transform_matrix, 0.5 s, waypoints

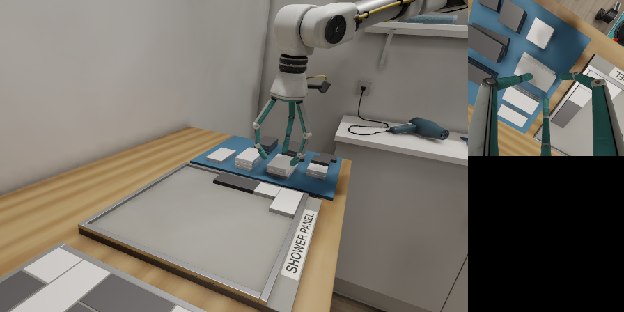R 475 -403 69, 0 -11 -99, 5 99 -11, 66, tips 0 -40 200, 34 20 200, -34 20 200. Base. Camera 373 254 303, 30 -88 -36, -93 -35 8
matrix: -0.999 0.049 -0.002 0.475 0.049 0.992 -0.113 -0.403 -0.004 -0.113 -0.994 0.069; gripper: 0.066; thumb: 0.000 -0.040 0.200; index: 0.034 0.020 0.200; middle: -0.034 0.020 0.200
base: 0.000 0.000 0.000

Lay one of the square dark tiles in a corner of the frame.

matrix: -0.998 0.056 -0.001 0.381 0.056 0.998 -0.003 -0.546 0.001 -0.003 -1.000 0.065
